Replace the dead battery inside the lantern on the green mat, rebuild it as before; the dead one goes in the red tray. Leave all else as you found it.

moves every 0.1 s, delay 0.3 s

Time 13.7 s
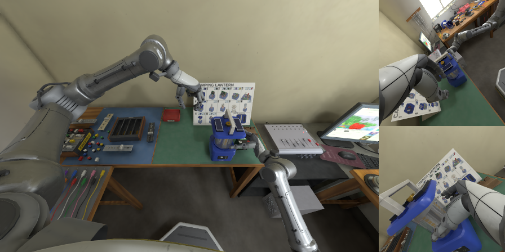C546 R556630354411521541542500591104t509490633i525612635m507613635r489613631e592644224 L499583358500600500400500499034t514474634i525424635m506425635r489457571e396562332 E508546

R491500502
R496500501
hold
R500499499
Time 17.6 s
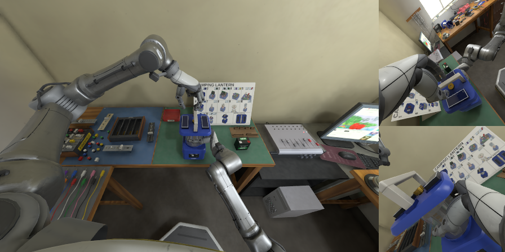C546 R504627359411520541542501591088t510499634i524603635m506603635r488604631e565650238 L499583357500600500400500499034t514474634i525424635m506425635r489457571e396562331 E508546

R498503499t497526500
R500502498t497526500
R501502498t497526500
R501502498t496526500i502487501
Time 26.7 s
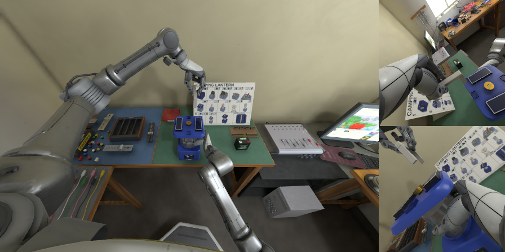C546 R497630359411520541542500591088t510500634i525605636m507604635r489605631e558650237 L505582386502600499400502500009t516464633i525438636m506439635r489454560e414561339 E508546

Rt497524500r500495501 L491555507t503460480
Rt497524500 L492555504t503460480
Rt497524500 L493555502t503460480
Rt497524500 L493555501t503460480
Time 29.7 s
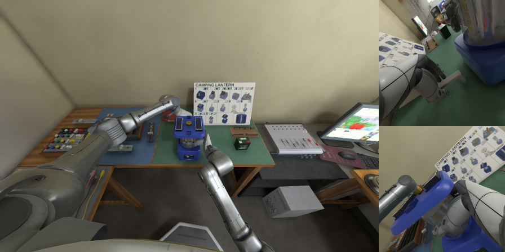C546 R497630359411520541542500591088t510500634i525604636m507604635r489604631e558650236 L494659398503600499400503500029t515473634i525427635m506427635r489456566e420595330 E508546

Rt496524500 L489463507500507500500
Rt496524500 L479468514500514500500
Rt496524500r499496500 L475469514500521500500
Rt496524500 L480463506500525501500
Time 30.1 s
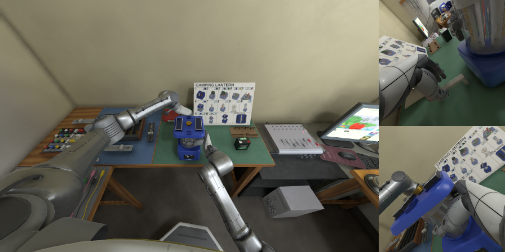C546 R497630359411520541542500591088t510500634i525604636m507604635r489604631e558650236 L494650398503600499400503502030t515472634i525427636m506426635r489457570e417592331 E508546

Rt496524500 L488456494500527501500
Rt496524500r500495501 L497452483500526501500
Rt496524500 L504451476500525501500e505474507
Rt496524500 L508453472500523501500e503476506
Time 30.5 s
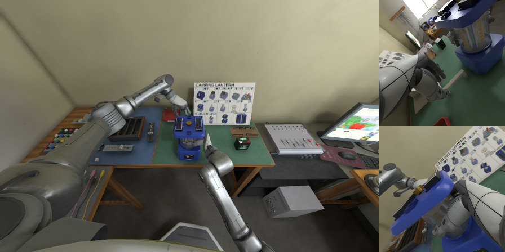C546 R497630359411520541542500591088t510500634i525604636m507604635r489604631e558650236 L485636403503600499404503528030t515472634i525426636m506426635r489457571e422581336 E508546

Rt496524500 L510454470500522501500e504479505
Rt496524500 L511454469500521501500e506481505
Rt496524500 L513458466500522501500e505476505
Rt496524500 L514464462499524501500e504466505
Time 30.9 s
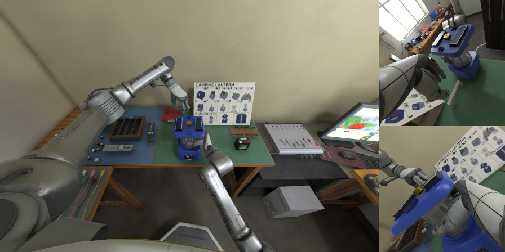C546 R497630359411520541542500591088t510500634i525604636m507604635r489604631e558650236 L485617395502600500420501560030t515472634i525426636m506426635r489457571e422570339 E508546

Rt496524500 L516472458499525501500e505470504
Rt496524500r500496500 L517483457499524500500e506477503
Rt496524500 L516495459499521500500e506486502
Rt496524500 L513502463499518501500e508494502
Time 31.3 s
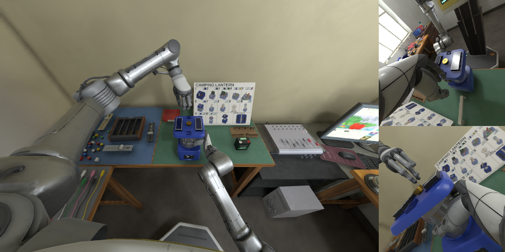C546 R497630359411520541542500591088t510500634i525604636m507604635r489604631e558650236 L490600382501600501443500582030t515472634i525426636m506426635r489457571e421560341 E508546

Rt496524500r500495501 L512505469499514501500
Rt496524500 L509506477500510500500
Rt496524500 L505505485500506500500
Rt496524500
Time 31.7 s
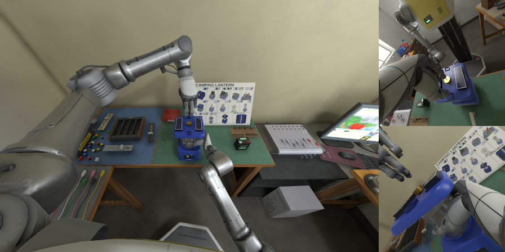C546 R497630359411520541542500591088t510500634i525604636m507604635r489604631e558650236 L496597366500600501471499596030t515472634i525426636m506426635r489457571e422553342 E508546

Rt496524500 L501500497
Rt496524500
Rt496524500
Rt496524500
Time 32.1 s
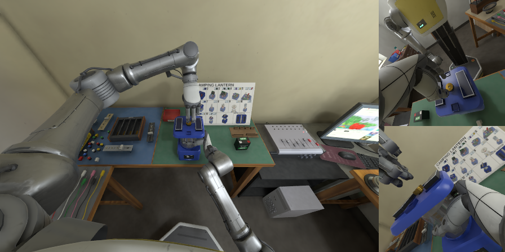C546 R497630359411520541542500591088t510500634i525604636m507604635r489604631e558650236 L498599359500600501481499598030t515472634i525426636m506426635r489457571e423555342 E508546

Rt496524500
Rt496524500 L501499499500502500500
Rt496524500 L501500499500504500500e505496501
Rt496524500 L501501498500507500500e508489502
Rt496524500i500492501 L500501498500511500500e509487502
Rt496524500 L500502498500515500500e513486503
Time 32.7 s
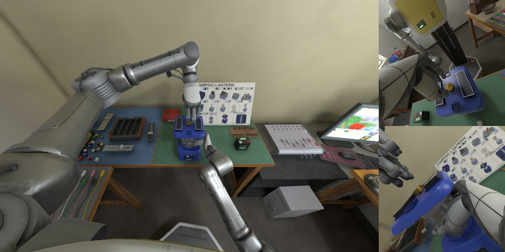C546 R497630359411520541542500591088t510500634i525604636m507604635r489604631e558650236 L498599359500600500482500598030t515472634i525426636m506426635r489457571e424555342 E508546

Rt496524500e501498501 L500502499500517500500e516485502
Rt496524500 L501503499500517500500e517484502
Rt496524500 L500503499500516500500e516486502
Rt496524500r500496500 L500505498500513500500e513488501
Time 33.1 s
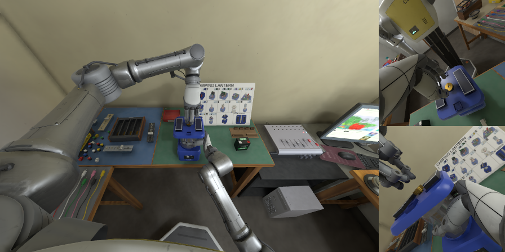C546 R497631359411520541542500591088t510500634i525604636m507604635r489604631e558650236 L498601359500600500500500600030t515472634i525426636m506426635r489457571e427550343 E508546

Rt496524500 L500509498500509500500e511491501
Rt496525500 L500513498500505500500e510493501
Rt496524500r500495501 L500514499e506497500
Rt495524500 L500511499t501495500i500504500m500503500e503502500
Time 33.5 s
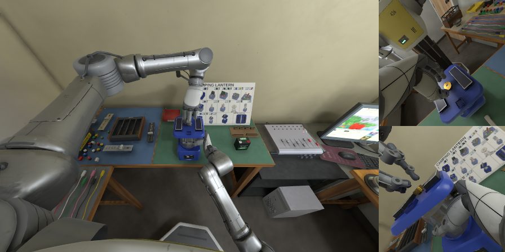C546 R497630359411520541542500591088t510500634i525604636m507604635r489604631e558650236 L498602359500600500521500598030t515472634i525426636m506426635r489457571e432543343 E508546

Rt495524500 Lt501494500i500505500m500505500e502501500
Rt495524500 Lt501494500i500506500
Rt495525500 Lt501495500i500506500m500505500
Rt495524500 Lt500499500i500502500m501500500
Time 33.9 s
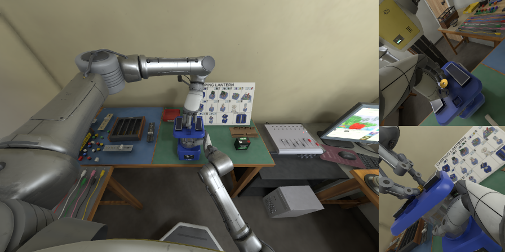C546 R497630359411520541542500591088t510500634i525604636m507604635r489604631e558650236 L498608359500600499524501597026t515470635i525428636m506428635r489457571e434542343 E508546

Rt495524500 Lt501489497i499506498m500504498r500499499
Rt495524500 Lt502480493i498510496m500507496r500500497
Rt495524500 Lt502477492i498512496m499509496
Rt495525500r500496500 L500499498500491500500t502481493i499511496m500507497r500500497
Rt495525500 L500499498500475500500t502480493i498512496m500508497r500500497
Rt495525500 L499499498501459500500t502480493r500500497e471500497
